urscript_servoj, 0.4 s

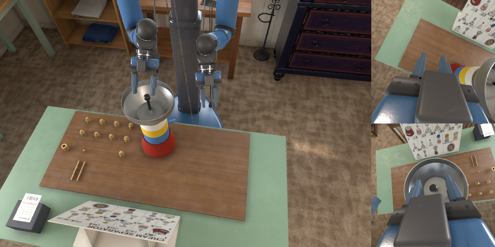R joints -33 4 131 -22 -96 23, 495 -46 422, 68 0 -73, -1 -100 0, 60. L joints -11 -10 134 -16 -88 21, 472 202 362, 62 16 -77, 25 -97 0, 36. Torso joints 844. Base. Camera 1107 253 1197, -53 -13 -84, -17 98 -4
servoj([-0.5723, 0.0681, 2.2826, -0.3816, -1.6791, 0.4056]) # right
rq_move(92) # right
servoj([-0.1911, -0.1700, 2.3439, -0.2782, -1.5276, 0.3582]) # left
rq_move(158) # left
set_torso([0.844])
set_base([0.000, 0.000, 0.0000])

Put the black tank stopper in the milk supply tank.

servoj([-0.3844, 0.1064, 2.4383, -0.3166, -1.8347, 0.2693]) # right
servoj([-0.1945, -0.1702, 2.3451, -0.2808, -1.5292, 0.3603]) # left
set_base([0.000, 0.000, 0.0002])
